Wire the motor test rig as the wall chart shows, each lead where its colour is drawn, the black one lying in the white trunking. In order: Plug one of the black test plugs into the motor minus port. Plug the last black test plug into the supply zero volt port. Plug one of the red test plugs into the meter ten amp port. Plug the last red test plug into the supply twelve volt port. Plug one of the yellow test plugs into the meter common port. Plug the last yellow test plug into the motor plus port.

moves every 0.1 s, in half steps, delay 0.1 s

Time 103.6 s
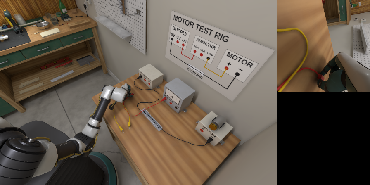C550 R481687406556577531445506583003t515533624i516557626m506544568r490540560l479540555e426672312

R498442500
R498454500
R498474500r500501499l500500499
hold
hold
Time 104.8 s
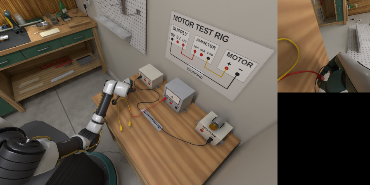C550 R486677408555576533444505583003t515533624i516557626m507544566r490542558l478540553e434668317

R568480532506494500500t501508497i501492497r499501499l500501499
R556482527506496500500t501510497i502490497m500501498
R543486521t501511497i502488496r500501498
R525490512504498500500t501506499i501493498
Ri501494498r500500499
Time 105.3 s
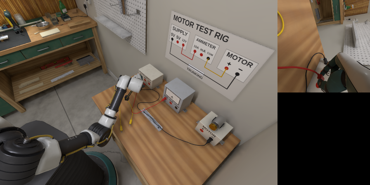C550 R502674416554575539440501580003t515533624i516557626m507545564r490542557l478541552e448660321

Ri501494498m500499501r500500501
Rl501500501
hold
R498502500498502500500
R498510502496504504500
R498516504494506506500
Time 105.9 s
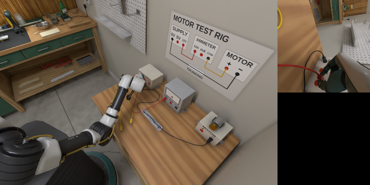C550 R505673417554575540440500580003t515533624i516557626m507544565r490543557l479541552e449659321

R500518506494508506500
R502518506494508506500
R504516508494508506500
R506508508
R506504508498502502500
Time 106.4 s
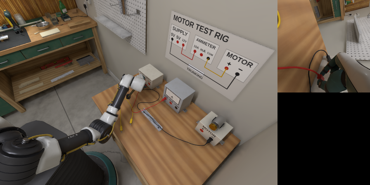C550 R505678419551579533445501583003t515533624i516557626m507544565r490543558l479541552e449657323

R506500506
R508498507
R510494507
R510496507
R506496506
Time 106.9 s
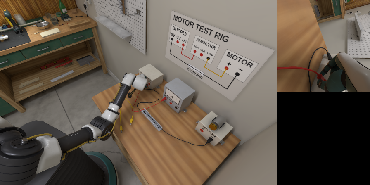C550 R508679421551580532446501584003t515533624i516557626m507544565r490543558l479541552e451654326

R504496504
Rt500508498i501493498
Rt499510497i501492497m500501499r500500499l500500499
R500496500t499511497i501490497
Rt500512496i502489496
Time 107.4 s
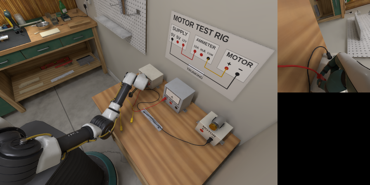C550 R509679422551580532445501584002t517533624i516556626m507544565r490543557l479541552e451653327

Rt500514495i502487495m500500499
R502496500t501517494i503483493
R506496504502498496500t502527489i505474488
R512496505505496492500t502530486i506471484
R516496507507494488500t502531486i506470484
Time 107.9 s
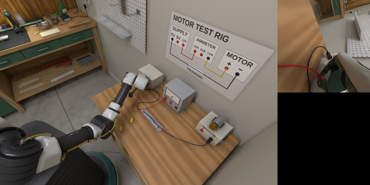C550 R509679422550580532445501584002t516534624i516556625m507545563r490543557l478541552e452653327

R516496507507494488500
R521494509507494488500r499501499
R523496511507494488500
hold
hold
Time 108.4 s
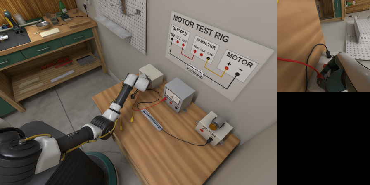C550 R511679423554575538441501581001t518534624i517555625m507545563r490543556l478541551e453653326

R508494502
R500494496t500523491i504476489
R500494496t500508498i501491497
Rt500499500i500501500
Rt501497500i500503500
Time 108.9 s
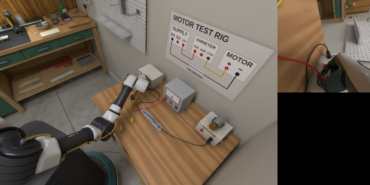C550 R511679423556573540440501580001t518534624i516556626m507545563r489543556l478541551e452655325

Rt500495500i500504500
Rt498493500i499507499m500498503r500498503l500499502
Rt498497501i499507499m500499504r500499503l501498505
Rt498499500i499505499m500499508r500498506l500499504
R494494498t498498500i499504500r500499503
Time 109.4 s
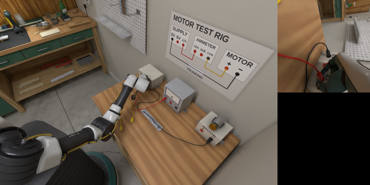C550 R512679423556572540441502580010t518528624i516563625m507544565r490542558l478541552e452655325

R490484495r500500502l500500502
R486470493m500500502r500500502
R485462491m499500502
R485464491m499500502r500500502l501500502
R490476493m500500502r500500502
